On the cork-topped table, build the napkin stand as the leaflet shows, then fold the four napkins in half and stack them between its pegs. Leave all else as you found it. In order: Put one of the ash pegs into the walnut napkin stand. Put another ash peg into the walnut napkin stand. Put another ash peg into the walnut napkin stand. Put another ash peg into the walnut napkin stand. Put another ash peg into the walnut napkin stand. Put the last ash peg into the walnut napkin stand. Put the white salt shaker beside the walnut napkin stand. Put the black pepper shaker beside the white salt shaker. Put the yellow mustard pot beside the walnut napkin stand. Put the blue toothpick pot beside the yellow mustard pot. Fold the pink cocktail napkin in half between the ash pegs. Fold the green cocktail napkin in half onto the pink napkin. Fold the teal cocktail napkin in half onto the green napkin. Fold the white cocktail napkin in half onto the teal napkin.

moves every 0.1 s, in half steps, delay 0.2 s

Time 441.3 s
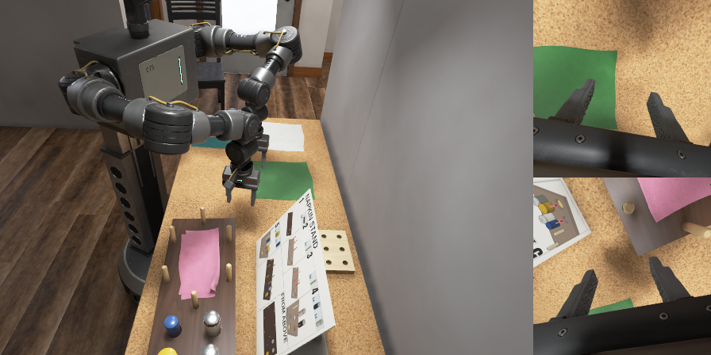C540 R497695451500600500400500509068e464600412 L502695502501600501400500509069e523598555

B500500570
B500500564
B500500555
B500500545
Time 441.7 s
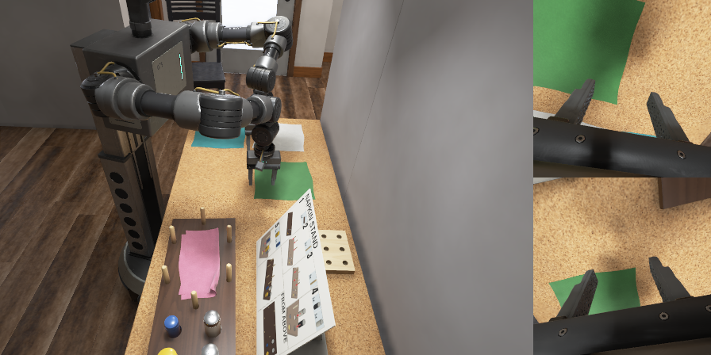C540 R512695475500600500401500487068e488600429 L505695526500600501401500488069e515598581

B500500534
B500500522
R498500496 L500500496 B500500511
R498500494 L500500496
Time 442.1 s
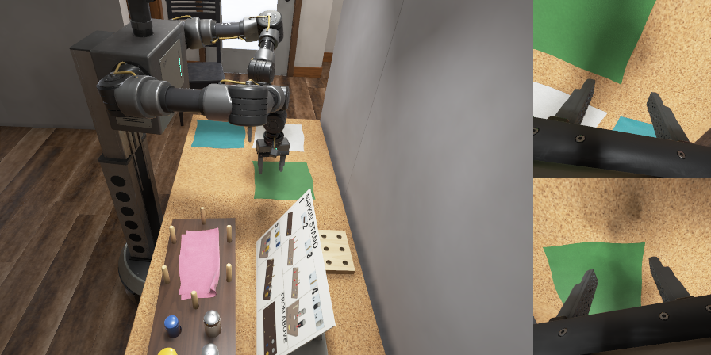C540 R518695490500600499403500475068e498600440 L505695540500600501403500476069e509598594

hold
hold
hold
R500498502
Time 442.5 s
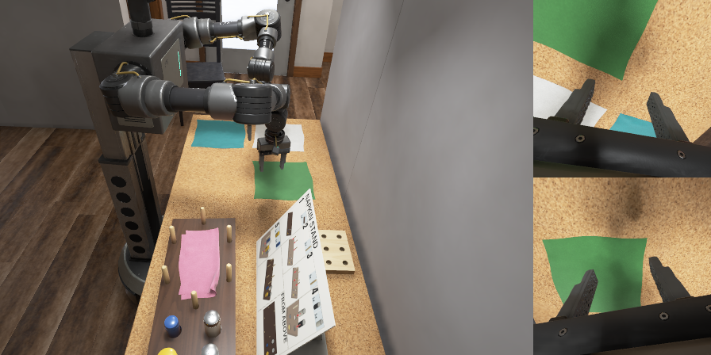C540 R518695491500600500403500474068e498600440 L505695540500600501403501475069e509598594

hold
hold
hold
R502502500500502500500 L502502500
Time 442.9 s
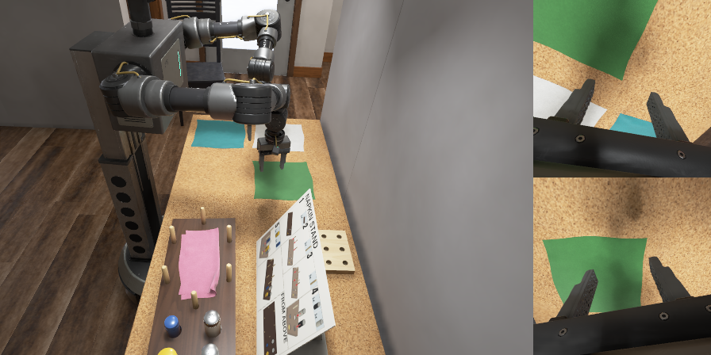C540 R518694491500600500403500474068e498600439 L505695541500600501403501475069e509598594

R504506502502504500500 L506504502498502500500
R508510504502504500500 L512510505498504500500
R512516505500504500500 L520514507498506500500
R516522507500506500500 L528520509500506500500
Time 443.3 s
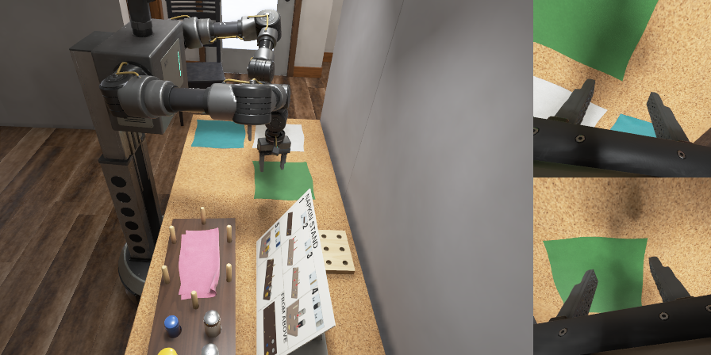C540 R518695491500600500403500476068e498601439 L506695541500600500403500475069e509599595

R520526509500508500500 L534526511500506500500
R524530509500508500500 L539530512500508500500
R526532511500508500500 L543534512500508500500
R528534511500508500500 L545534514500508500500
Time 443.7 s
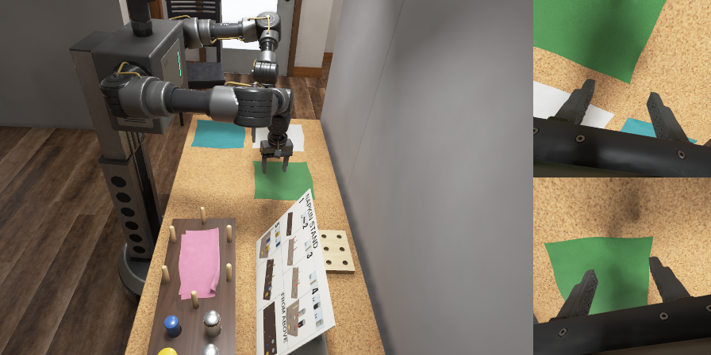C540 R522699492500600500402500480068e500605442 L511699542500600500402500479069e509603596

R528534511500508500500 L545534512500508500500
R528536511500510500500 L545534514500510498500
R528534511500510498500 L545534512500510498500
R526532511500510498500 L541532512500510500500
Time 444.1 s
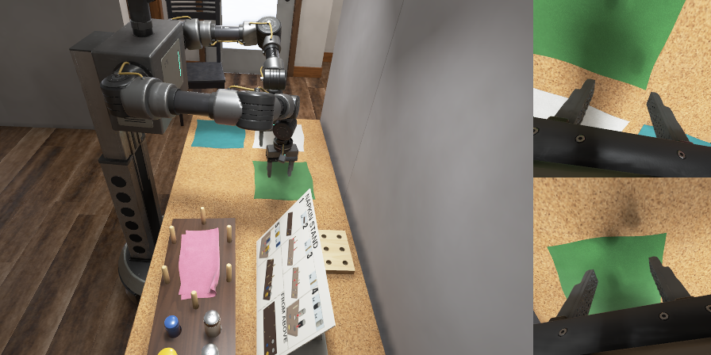C540 R527706494499600500401499485068e501611447 L520706545500600500401500485069e510607597

R524528511500508498500 L538528510500508500500
R518524509500506500500 L532522509
R516518505500504500500 L524520507500504498500
R510512504500504500500 L516514505500504500500
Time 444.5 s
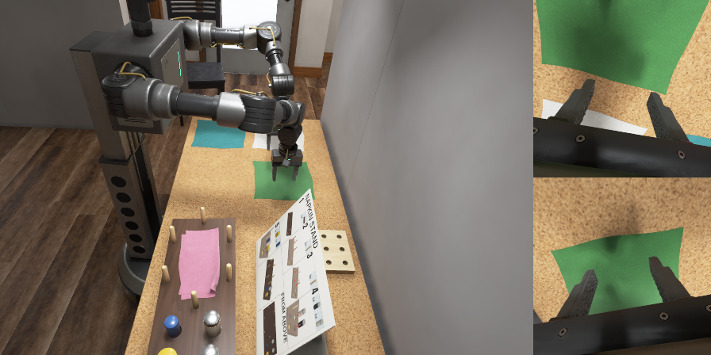C540 R532712496500600500400500491068e502615452 L528712547500600500400500491069e510611596

R506508504 L510508502
hold
L502500500
hold
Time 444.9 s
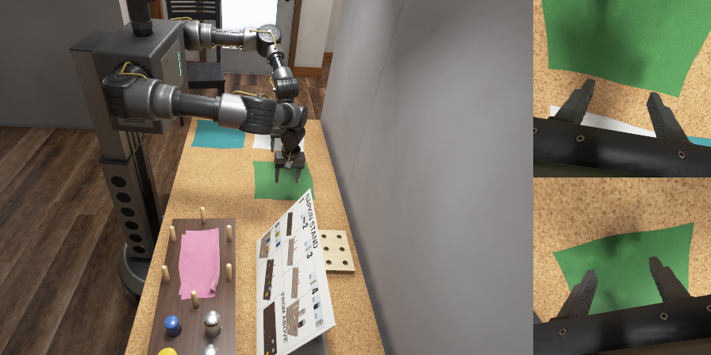C540 R534714497500600500400500493068e502617454 L531714548499600500400499493069e510613595

hold
R500502500 L500502500e502496498
R500506498 L500506498e502498494
R500514498 L500514498
R500520498 L500520500
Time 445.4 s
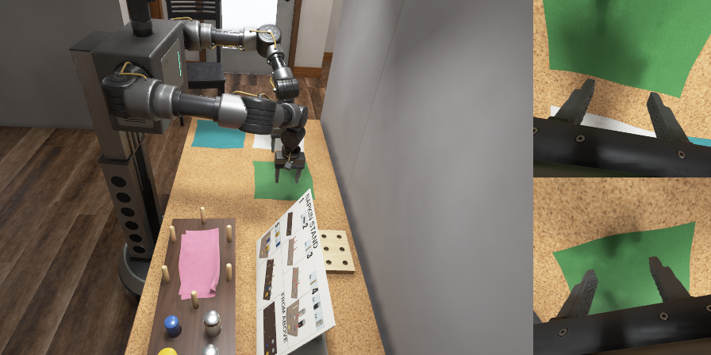C540 R534715497500600500400500493068e502617454 L531715548500600500400500493069e510613595

R500528500 L500528502
R500534500 L500534502
R498540500 L500540500
R500542500 L500542500500500498500
